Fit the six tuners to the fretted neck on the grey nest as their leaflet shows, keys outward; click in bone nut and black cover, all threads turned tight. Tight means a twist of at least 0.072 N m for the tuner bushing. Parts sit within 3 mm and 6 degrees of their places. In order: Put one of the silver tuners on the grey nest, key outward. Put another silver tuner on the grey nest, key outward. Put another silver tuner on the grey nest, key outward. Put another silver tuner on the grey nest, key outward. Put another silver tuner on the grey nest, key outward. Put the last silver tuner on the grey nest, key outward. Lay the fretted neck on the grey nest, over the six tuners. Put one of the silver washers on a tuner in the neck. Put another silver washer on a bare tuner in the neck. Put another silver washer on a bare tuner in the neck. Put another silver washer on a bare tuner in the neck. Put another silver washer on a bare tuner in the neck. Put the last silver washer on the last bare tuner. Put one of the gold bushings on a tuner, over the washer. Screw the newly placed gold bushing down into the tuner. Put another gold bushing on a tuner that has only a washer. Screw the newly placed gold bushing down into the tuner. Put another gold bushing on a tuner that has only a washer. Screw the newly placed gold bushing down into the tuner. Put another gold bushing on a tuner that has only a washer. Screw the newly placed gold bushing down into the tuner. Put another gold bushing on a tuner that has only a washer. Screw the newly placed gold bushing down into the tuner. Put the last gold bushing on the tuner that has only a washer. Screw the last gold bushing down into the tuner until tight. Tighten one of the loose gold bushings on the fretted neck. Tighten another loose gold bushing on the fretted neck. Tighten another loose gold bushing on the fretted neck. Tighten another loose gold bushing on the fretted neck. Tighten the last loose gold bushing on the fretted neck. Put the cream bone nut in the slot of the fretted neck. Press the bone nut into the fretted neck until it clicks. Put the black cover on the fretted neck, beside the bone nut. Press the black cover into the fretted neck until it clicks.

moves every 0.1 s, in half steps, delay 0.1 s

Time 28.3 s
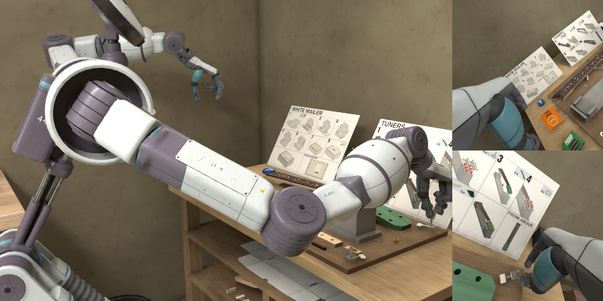C513 R644620563507600503594493532005t521540653i524576655m508554593e531590479 L478552720500600500407500464042t521485653i521400655m509446593e338501708

R497518512
R500518504
R502518500
R502510500
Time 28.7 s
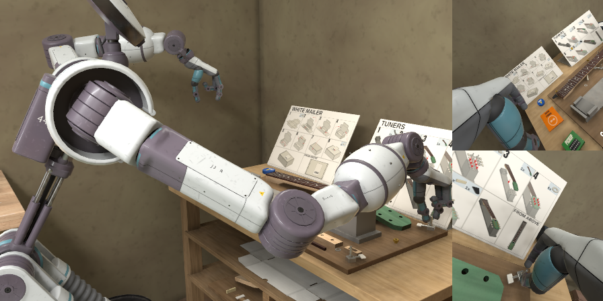C513 R643624566507600502594493532005t521540653i524576655m508554593e530593481 L478552720500600500407500464042t521485653i521400655m509446593e338501708

hold
hold
Rt500504500i500498500
Rt500506500i500496500
hold
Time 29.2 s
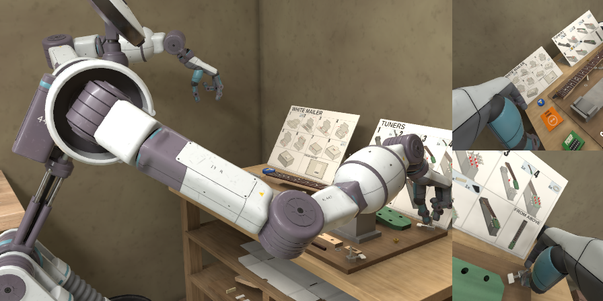C513 R643625566507600502594493532002t521542653i524575655m508554593e530593481 L478552720500600500407500464042t521485653i521400655m509446593e338501708

Rt500505500i501496500
Rt500504500i501496500
Rt500505500i501496500
Rt500502499i500499499
